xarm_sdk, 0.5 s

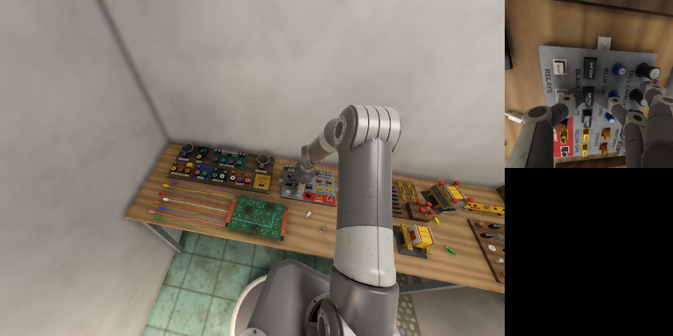R 613 207 45, 12 3 -99, 95 27 12, 23, tips 0 -23 175, 30 97 175, 0 23 178, -30 97 175. Base. Head 26 53. Camera 7 189 929, 53 26 -80, 44 -90 0
arm.set_servo_cartesian([613.0, 206.9, 45.1, 172.9, 0.2, 105.9])
arm.set_gripper_position(126)
arm.move_thumb(0.0, -23.2, 175.5)
arm.move_index(30.3, 96.7, 175.1)
arm.move_middle(0.0, 22.7, 177.8)
arm.move_ring(-30.3, 96.8, 174.9)
base.move(0.0, 0.0, 0.0)
head.move(26.2, 53.5)

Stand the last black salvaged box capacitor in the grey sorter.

arm.set_servo_cartesian([602.3, 203.6, 120.9, 174.2, 0.0, 105.9])
arm.set_gripper_position(344)
arm.move_thumb(0.0, -43.5, 175.6)
arm.move_index(30.3, 123.8, 157.5)
arm.move_middle(0.0, 41.1, 177.9)
arm.move_ring(-30.3, 123.0, 158.6)
base.move(-0.1, 0.0, 0.0)
head.move(26.0, 53.5)
